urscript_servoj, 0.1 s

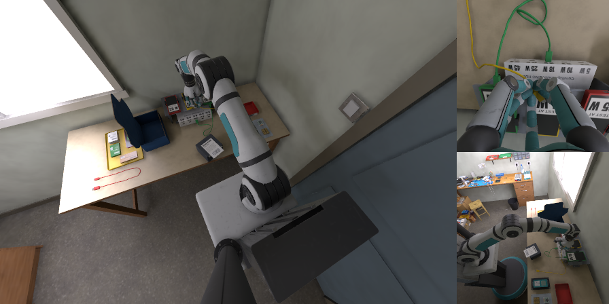R joints -3 57 63 -3 65 -28, 726 17 974, -9 -6 -99, 84 53 -10, 15, tips 0 -12 146, 9 -2 144, 12 12 145, -13 12 145, -9 -2 144. Torso joints 765. Base. Camera 1 159 1692, 41 -21 -89, -44 -90 0
servoj([-0.0449, 0.9891, 1.1044, -0.0581, 1.1356, -0.4891])
rq_move(231)
set_thumb([0.000, -0.012, 0.146])
set_index([0.009, -0.002, 0.144])
set_middle([0.012, 0.012, 0.145])
set_ring([-0.013, 0.012, 0.145])
set_little([-0.009, -0.002, 0.144])
set_torso([0.765])
set_base([0.000, 0.000, 0.0000])

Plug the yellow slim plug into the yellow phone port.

servoj([-0.0560, 0.9707, 1.1407, -0.0400, 1.1330, -0.3013])
rq_move(254)
set_thumb([0.000, -0.009, 0.144])
set_index([0.007, -0.002, 0.143])
set_middle([0.008, 0.011, 0.144])
set_ring([-0.008, 0.011, 0.144])
set_little([-0.006, -0.002, 0.143])
set_base([0.000, 0.000, -0.0001])
